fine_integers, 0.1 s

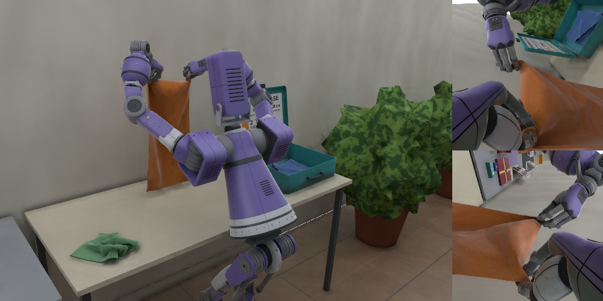R 569 -109 596, 82 0 -58, 5 100 7, 0, tips 18 44 122, 23 57 126, 3 56 125, -12 51 121. L 569 107 597, 57 0 -82, -7 100 -5, 1, tips 16 -44 122, 21 -60 125, 4 -60 125, -13 -54 122. Base. Camera -1104 1023 922, 72 -60 -33, -63 -78 3
56919,-10938,59627,937,21840,531,0,1792,4444,12203,2281,5694,12561,333,5604,12501,-1227,5075,12136,56937,10737,59720,-1146,25330,-338,117,1624,-4382,12186,2143,-6020,12525,395,-5979,12512,-1263,-5400,12183,0,0,0

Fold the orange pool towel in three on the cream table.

56906,-10967,59632,934,21842,521,0,1879,6874,10917,1968,3833,11714,437,4628,12023,-1228,5070,12137,56943,10767,59765,-1136,25328,-338,0,1865,-6669,10969,1977,-4246,11780,409,-5120,12107,-1264,-5395,12185,-3,9,0
